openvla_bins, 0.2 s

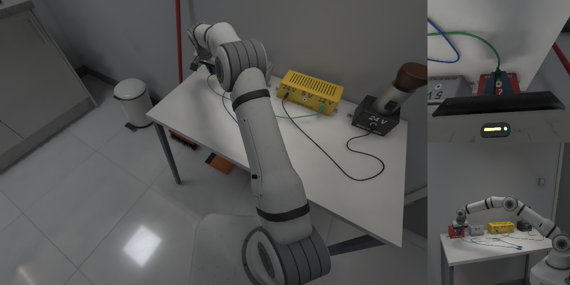R -4 -338 905, 21 24 95, -87 -39 29, 12. Camera 598, 0 -59 -81

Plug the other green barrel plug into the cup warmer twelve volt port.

132 126 136 128 131 131 0
